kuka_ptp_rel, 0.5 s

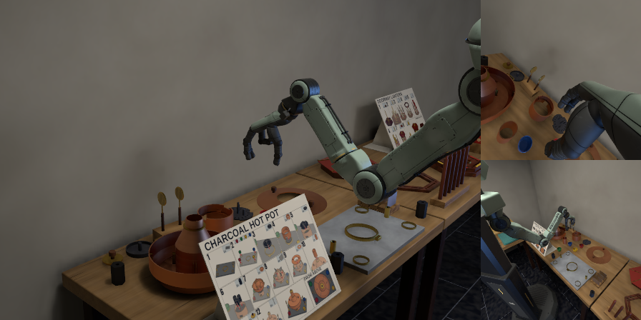R joints 38 35 102 6 -100 -7, 609 -365 307, 0 0 -100, 88 -47 0, 77, tips 20 8 149, 31 104 150, 8 105 150, -14 48 80. Torso joints 654. Base. Camera 535 1250 872, 9 -94 -34, -99 -10 2

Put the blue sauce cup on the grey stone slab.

PTP_REL {A1 0.02, A2 -3.93, A3 -2.29, A4 -0.05, A5 6.20, A6 -0.65}
GRIP(77.0)
